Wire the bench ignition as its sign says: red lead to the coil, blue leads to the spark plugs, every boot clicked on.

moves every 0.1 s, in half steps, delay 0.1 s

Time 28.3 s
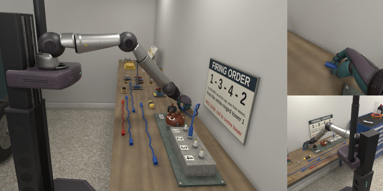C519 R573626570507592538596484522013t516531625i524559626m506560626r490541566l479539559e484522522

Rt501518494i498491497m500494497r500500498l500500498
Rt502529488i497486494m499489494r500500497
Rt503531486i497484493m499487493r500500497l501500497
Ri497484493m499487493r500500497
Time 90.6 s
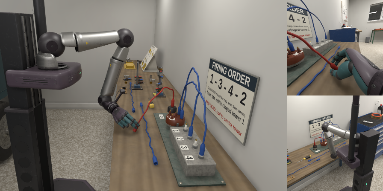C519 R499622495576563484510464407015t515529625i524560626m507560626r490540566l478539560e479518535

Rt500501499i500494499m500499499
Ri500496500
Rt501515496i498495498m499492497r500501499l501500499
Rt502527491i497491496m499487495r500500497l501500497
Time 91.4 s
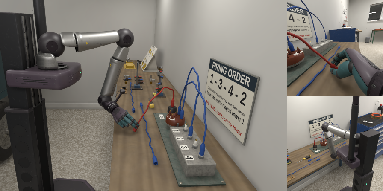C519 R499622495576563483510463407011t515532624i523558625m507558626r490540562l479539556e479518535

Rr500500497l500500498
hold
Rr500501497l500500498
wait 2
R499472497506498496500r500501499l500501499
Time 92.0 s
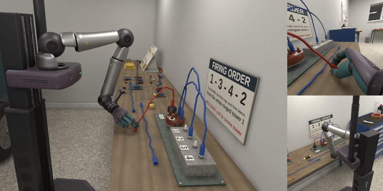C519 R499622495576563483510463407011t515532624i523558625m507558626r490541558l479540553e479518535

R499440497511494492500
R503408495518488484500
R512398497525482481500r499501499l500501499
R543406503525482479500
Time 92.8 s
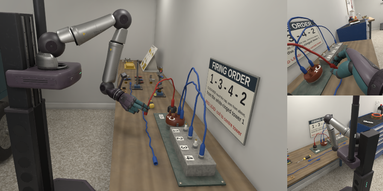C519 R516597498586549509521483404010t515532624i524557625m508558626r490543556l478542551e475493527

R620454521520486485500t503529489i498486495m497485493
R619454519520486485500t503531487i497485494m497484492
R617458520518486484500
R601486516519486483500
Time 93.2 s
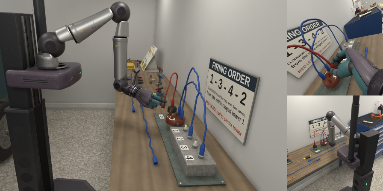C519 R537589502589539522527492404010t515532624i523558626m506558626r490543556l478542551e474487521

R579516515520486485500i498484493
R549540510517488488500e530558488
R526540506513492491500e525554494
R508526502
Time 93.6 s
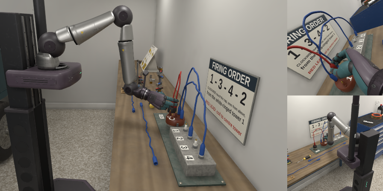C519 R549594505590529532534499406010t515532625i525557625m506558626r490543556l478542551e478495518

R502512501504498497500
hold
hold
hold
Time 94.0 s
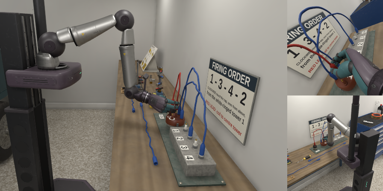C519 R549595505590528533534500406010t515532625i525557625m506558626r490543556l478542551e479497518

R498506495
R499514493
R499522493
R500522496
R499522497
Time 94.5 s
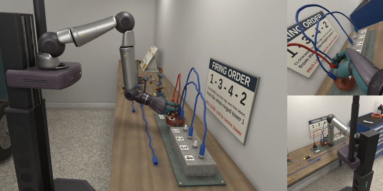C519 R549598504590528533534500406010t515532625i525557625m506558626r490543556l478542551e480500518

R499520497
R496514498
R496508498
hold
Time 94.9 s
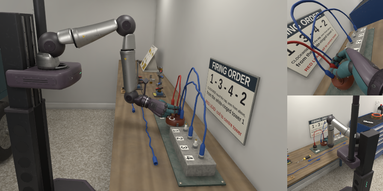C519 R549601504590528533535500406010t516532625i525557625m506558626r490543556l478542551e481503518

hold
hold
R499506502t505544476i494478489m498478487r500500501
R498510504t507551467i493474486m498474484
R497516505t507552466i493472485m497472483r500501500
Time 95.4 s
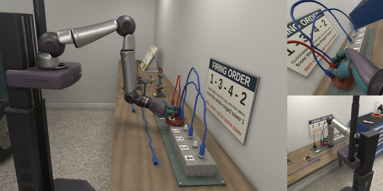C519 R549601505590528533534500406009t517533624i525557625m507558626r490543556l478542551e481504518

R497518505
R497524505t506551466i493471484m497472482
R497522505
R497524507
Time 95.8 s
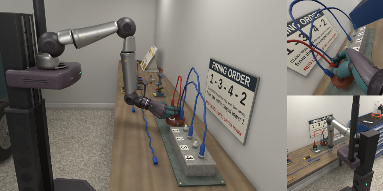C519 R549603505591527533534499406009t517534624i524558626m507558626r490543556l478542551e482506518

R497528507t507551465i493471484
R496530509
R496530509
hold
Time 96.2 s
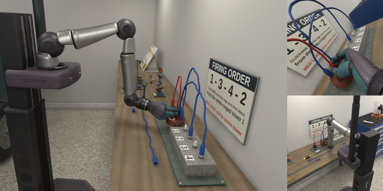C519 R549604505591526532534498406009t520535624i526560626m507558626r490543556l478542551e482508518

hold
hold
R494526517
R491526524
hold
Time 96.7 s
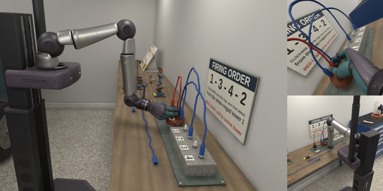C519 R549604505591525532534498406009t520536623i527560626m507559626r490543556l478542551e482508519

hold
R498520510
R501520503t505547467i491468484m497467480
hold
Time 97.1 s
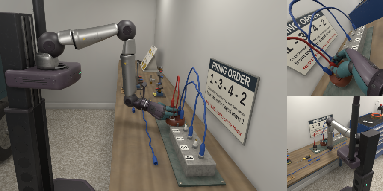C519 R548605506591526532533498406009t519537623i527561626m507562627r490543556l478542551e483508519

R501520503502498505500
R500520504
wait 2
R498506504501500503500t502527488i496483494m499482492
R496494503500500500500t500501500i500499500m500499500
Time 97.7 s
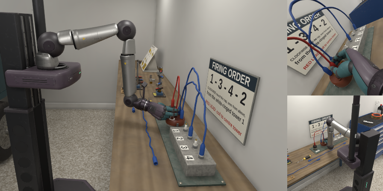C519 R549605505591526532534498406009t518537623i526561626m507561627r490543556l478542551e483509519

R496492503t500498500i500502500m499502500
Rt500497499i499504499m499504499
Rt499492500i500508499m499507499r500499502l500499501
R497494501t498492501i499506499m500506498r500498506l500500503
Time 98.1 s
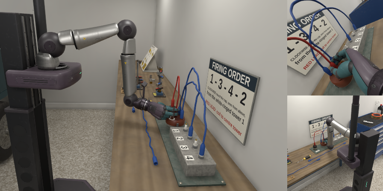C519 R548604506591526532534497406016t518534623i526565626m506565627r490543556l478542551e482507519

Ri498502499m500502498r500499504l500499503
Rt498498501i498498500m500499499r500497504l501498506
Rm500498500r500498504
Rm500498500r500499505l500500503
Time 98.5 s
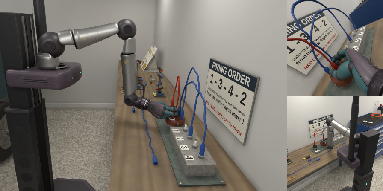C519 R548603506591526532534498406027t516526625i524568625m506568625r490540562l478539557e482507519

Rl500500502
R486490493499500502500t500498500i500502500m500502500
R465472486495498502500e490470506
R444456474488492507500
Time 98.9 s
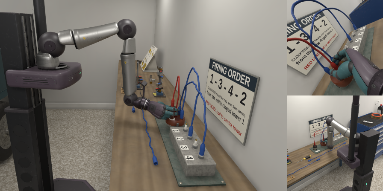C519 R546602505591527532534497406028t515525625i524569626m506569625r490540566l478539559e482505519

R433448464477486511500
R438460453470482517500
R455478441466478520500
R471496435464478521500
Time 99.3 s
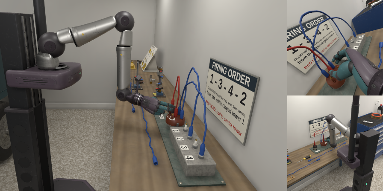C519 R537596500586538535542488410030t515525625i524569626m506569625r490540566l478539559e479496519

R480506429464478521500
R482508430464478521500
R484508431464478521500e502500490
R483508432464478521500e503502493
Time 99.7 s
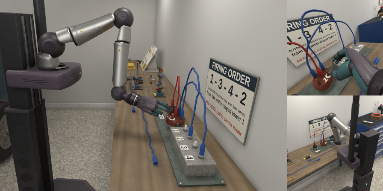C519 R533597488575555536556476421030t515524625i524569626m506570625r490540566l478539559e479495516

R483508432464476521500e503506493
R483508432464478521500e504506491
R483508432464478521500e504508491
R482508434464478521500e505510494
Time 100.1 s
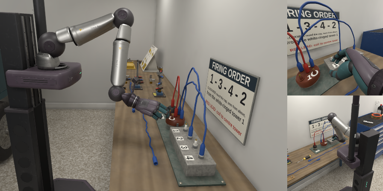C519 R530599477562571531569468435030t515524625i524569626m506570625r490540566l478539559e479496515

R485508433464478521500
R485508433464478521500
R485508433464478521500
R482508434465478519500
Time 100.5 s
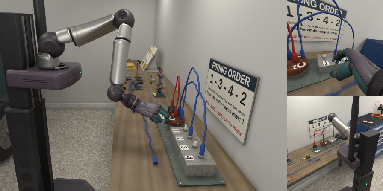C519 R527602465549584522581465453030t515524625i524569626m506570625r490540566l478539559e480498513

R484508435465478519500e509524495
R483510437464478521500e509528500
R483512437464478521500e510532498
R483510437464476521500e510532498
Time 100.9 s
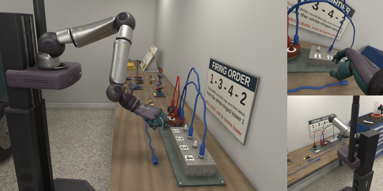C519 R524604452535594507591468474030t515524625i524569626m506570625r490540566l478539559e482502512

R484512435464478521500e510534494
R484510435464478521500e509532495
R483512437464478521500e509534495
R484520444464478521500e509542500
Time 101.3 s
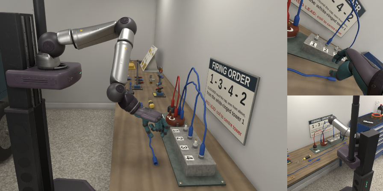C519 R521606442524597492596475491030t515524625i524569626m506570625r490540566l478539559e483507511

R488536459465478519500e509552509
R491546476470482517500e508554517
R496542489477486511500e506550516
R497530496486492507500e503534512
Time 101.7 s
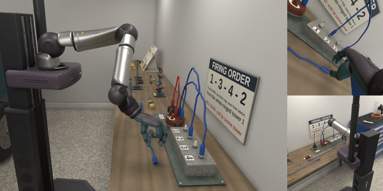C519 R519613434515596474599487508030t515524625i524569626m506570625r490540566l478539559e485516513

Re501518507
hold
hold
hold
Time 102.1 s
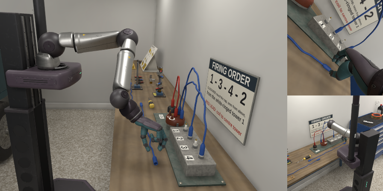C519 R519615434514595472599488510030t515524625i524569626m506570625r490540566l478539559e485518514

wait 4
R503526499
R507550499
R509564500
R507554499t500507500i500494500m500495500e503544493
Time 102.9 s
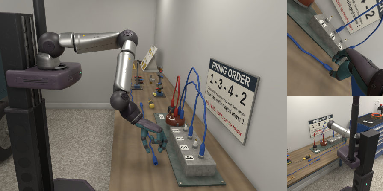C519 R520620434514595472599488510030t515524625i524569626m506570625r490540566l478539559e485522513

R503536499500502500500
R498520499t500506500i499494500m500495500
Rt500505500i499494500m500495500
Rt500505500i500494500m500495500
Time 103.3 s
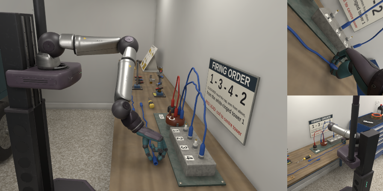C519 R520626434514595472599489509016t515531625i524562626m506563626r490540566l478539559e486526512

Rt500501500i500498500m500495500
Rt500503499i500497499m500499500
Rt502514495i499491497m500495497r500500499l501500499
R498502499t503526490i498486495m499490495r500500497l501500497
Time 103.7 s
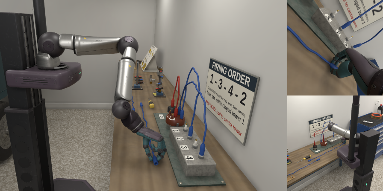C519 R521626434514595472599489509014t514532625i524561626m506561626r490540566l478539559e486526512

Rt504533486i496482493m499486493
Rt504531486i496482493r500500497l501500497
Rr500500497
Rr500500497l500500498
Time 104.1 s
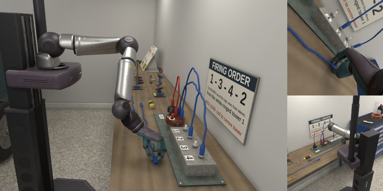C519 R521626434514595472599489509010t514534624i524560626m506560625r490540562l479539556e486526512

Rt505530487r500500497l500500498
R498496499
R498472499506500496500r500501497l500501498
R497444496514500493500
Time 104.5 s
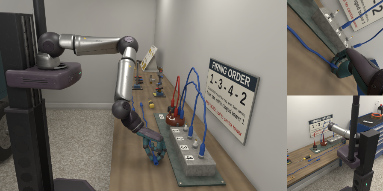C519 R521626434514595472599489509010t514535624i524560626m506560625r490540559l479539554e486525512

R498418495524502487500t505523491i497486495m500490495l500501498e499436464
R496410494531502481500t505522492r499501499e497432454
R505418494536506479500l500501499e495440445
R511432494539508479500t503524491r500501499e493450435
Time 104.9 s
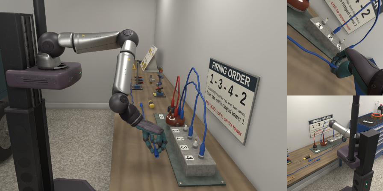C519 R521613434521597485598480506011t515534624i524560626m507559625r490541557l478541551e485514505

R522452495542510478500t504527489i497484494m499490496r500501499e494464438
R527466495542512478500r500502499e494478438
R531474495542512478500e494488442
R533476496541514479500
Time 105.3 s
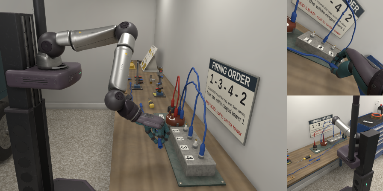C519 R525605434533594506594467493010t515534624i524560626m507559625r490543556l478541551e484509495

R533478496541514479500
R532478497542514480500
R532478497542514480500
R532478497542516480500
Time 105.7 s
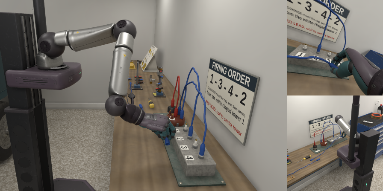C519 R532601434545585525589460477010t515534624i523560626m507559625r490543556l478541551e483508486

R532478497540518481500
R532480497540520481500
R533480500541522484500e493496477
R533478500542522486500e494494484
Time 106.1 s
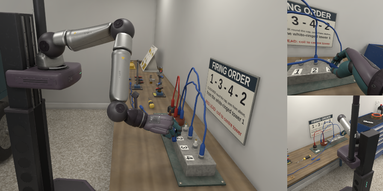C519 R538597434558572539580458458010t515534624i523560626m507559625r490543556l478541551e481507479

R533478500541524488500
R533478500540524490500
R532480502539526492500
R532480502539526492500
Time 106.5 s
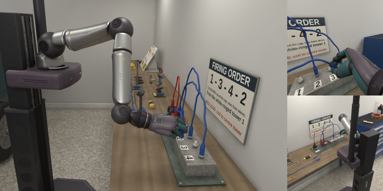C519 R545593434568557546570466438010t514534624i523560626m507559625r490543556l478541551e480505477

R532480502539526492500
R532480502539526492500
R534478503538526494500
R533484505538526494500
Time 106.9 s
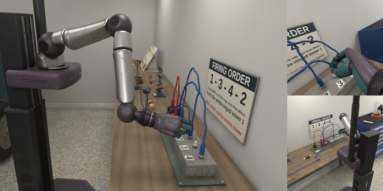C519 R551589434578543546558479421010t514534624i523560626m507559625r490543556l478541551e479502476

R532506508535524496500t505528488m499489495
R529530509530520497500e508524502
R524544511522516499500t505529487i497483493m499488494
R517542510515512501500t506531486m499487494
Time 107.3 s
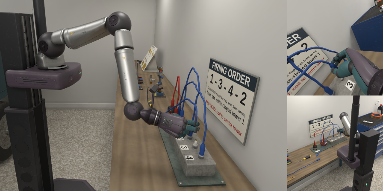C519 R557592436585531542545497411010t514534624i523560626m507559625r490543556l478541551e479504476

R508526506
R503512504504504500500i498482493
hold
hold
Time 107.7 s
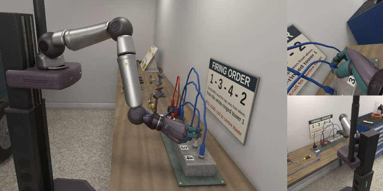C519 R559595436587529540542500409010t514534624i525559626m507559625r490543556l478541551e480506476

hold
hold
hold
R497498501
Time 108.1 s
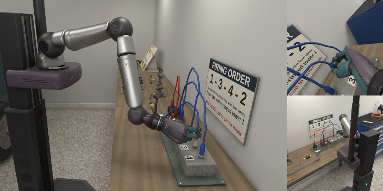C519 R559595436587529540542500409010t514534624i526558626m507560625r490543556l478541551e480506476

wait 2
R497504501505498498500
R496512500509498495500t508531486
R496520498
R496522498505500498500
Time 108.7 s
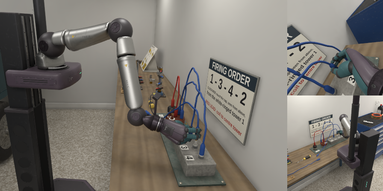C519 R559597437587526542543503410010t514534624i526559626m507559625r490543556l478541551e480508475

R498522499
R497520501
R497516501
hold
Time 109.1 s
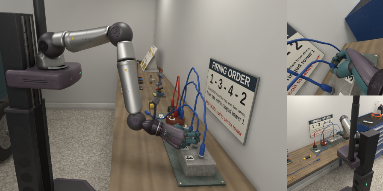C519 R559601436587526542543503410010t515534624i526559626m507559625r490543556l478541551e480511474

Rt506525490i496486494m499491496l500501500
R499500502t505523491i496487494m499492496
hold
Ri496486495
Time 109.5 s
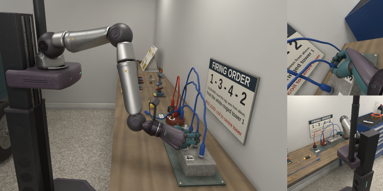C519 R559601436587526542543503410010t516534625i525560625m506559625r490543556l478542551e480512474

Rt505526489i496485494m499491495
Rt506534484i496480492m499487493
R498504504t509547470i494472486m499479488l501499500
R497510505t510551465i493470484m499477487
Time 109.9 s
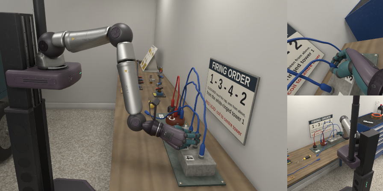C519 R559601437587526542543503410009t516535624i526559626m506559624r490543556l478542551e480512474

R497514507i492470484m499476486
R497520507i492469483
R498524510
R498528510
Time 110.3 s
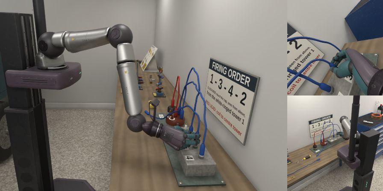C519 R559603437587525542542503410008t516536624i525560626m506559625r490543556l478541551e481514473

R498524510
R495528511
R495530511t507549465i493470484m498475484
R494530513
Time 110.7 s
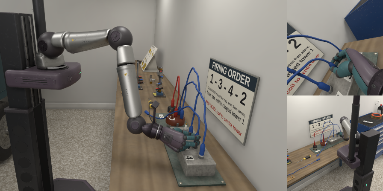C519 R559604437588524542542502409008t518537624i525561626m507560625r490543556l478541551e481515473

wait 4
R495526511
hold
R494526513
R491526518
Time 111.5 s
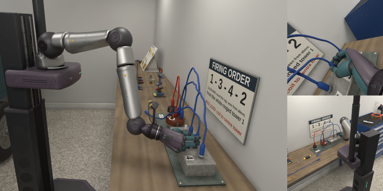C519 R559604437588524541542501409008t519537623i525562626m507560625r490543556l478541551e481516473

R489526524e506506516
R489526524
hold
R493526519t506546467i492467484
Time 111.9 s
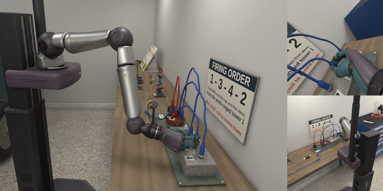C519 R558604438588524541542501409008t518540622i526563626m508563625r490543556l478541551e481516475

hold
hold
R495526515
R497528512
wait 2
